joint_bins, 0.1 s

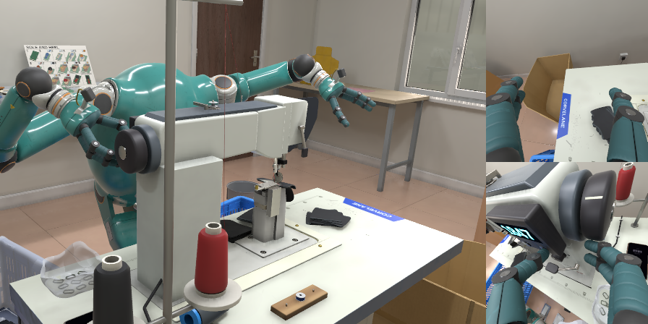R joints 34 71 34 107 98 -80 93, 520 -374 307, 64 55 -53, 48 -83 -28, 53, tips 0 -36 145, 12 34 147, -12 34 146. L joints 83 104 -38 125 -121 74 -38, 564 393 330, 80 25 -55, 11 -96 -27, 126, tips 0 75 145, 12 -74 147, -12 -74 147. Torso joints 397. Base. Camera 1416 -832 586, -71 64 -29, 65 76 6

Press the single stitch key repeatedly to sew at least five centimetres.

125 127 131 130 128 127 129 108 128 128 128 128 128 128 128 128 128 128 128 128 128 128 128 128 255 128 128 128 128 128 128 128 128 128 128 128 128 128
